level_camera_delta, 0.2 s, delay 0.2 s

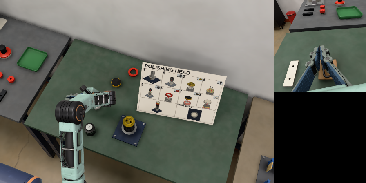R -364 1543 798, -81 52 26, 22 -14 97, 3. Base. Camera 1614, 0 88 48, 100 0 0

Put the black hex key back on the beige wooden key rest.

R484525509489515511497
